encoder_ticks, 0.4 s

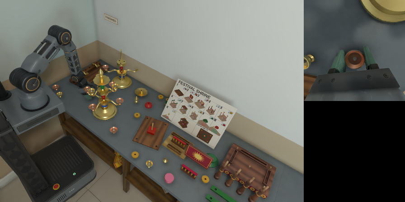R joints -15 55 121 -101 21 -12, 428 32 785, 22 -30 -93, -79 -61 0, 46. Torso joints 575. Base. Camera -99 -1030 1879, 55 46 -70, 71 -70 9
1877,2668,3426,895,2282,1910,46,575,0,0,2048

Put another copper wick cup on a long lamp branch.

1880,2626,3443,958,2278,1841,43,575,0,0,2048
